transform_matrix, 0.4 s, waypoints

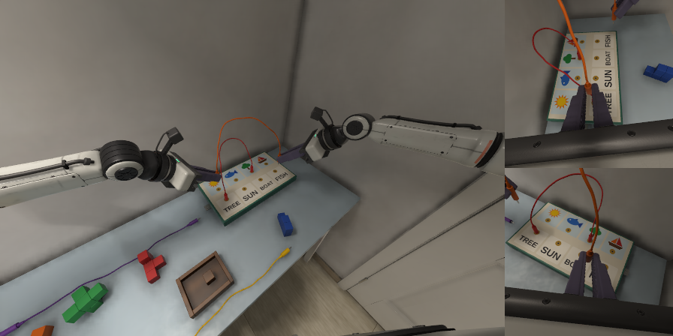R 603 -179 172, 45 55 -71, 77 -64 0, 11. L 539 59 175, 45 -55 -71, -77 -64 0, 12. Base. Camera 151 -11 569, 72 -10 -69, -13 -99 0
right matrix: 0.451 0.772 0.447 0.603 0.545 -0.635 0.547 -0.179 0.706 -0.003 -0.708 0.172; gripper: 0.011
left matrix: 0.447 -0.772 0.451 0.539 -0.546 -0.635 -0.547 0.059 0.709 -0.002 -0.706 0.175; gripper: 0.012
base: 0.000 0.000 0.000

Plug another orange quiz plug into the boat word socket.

right matrix: 0.576 0.581 0.575 0.685 0.408 -0.814 0.414 -0.175 0.709 -0.003 -0.706 0.132; gripper: 0.000
left matrix: 0.571 -0.581 0.581 0.569 -0.406 -0.814 -0.415 -0.053 0.714 0.001 -0.701 0.138; gripper: 0.000
